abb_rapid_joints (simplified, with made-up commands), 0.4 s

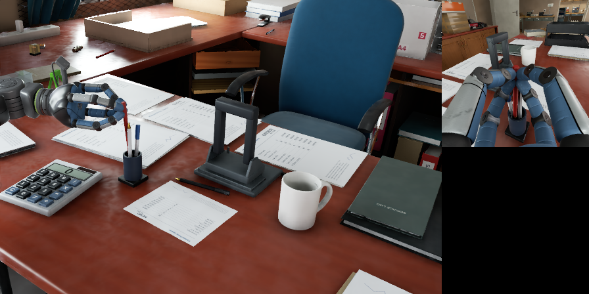R joints -21 112 -112 60 -150 -77 40, 557 -326 935, -34 -94 2, -65 22 -73, 5, tips 0 -10 146, 12 1 146, 1 11 146, -10 -1 146. Camera -378 -347 1325, 87 -19 -46, -19 -98 5
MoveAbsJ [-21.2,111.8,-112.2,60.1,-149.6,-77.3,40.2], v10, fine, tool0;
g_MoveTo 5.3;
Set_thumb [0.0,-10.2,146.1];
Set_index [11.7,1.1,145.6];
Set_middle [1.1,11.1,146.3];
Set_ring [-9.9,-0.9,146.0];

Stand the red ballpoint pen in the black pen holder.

MoveAbsJ [-20.3,113.3,-111.6,57.6,-149.1,-78.4,42.9], v80, fine, tool0;
g_MoveTo 0.0;
Set_thumb [1.0,-3.4,143.0];
Set_index [3.7,-5.7,141.3];
Set_middle [-5.7,0.0,140.2];
Set_ring [-0.7,5.9,140.9];
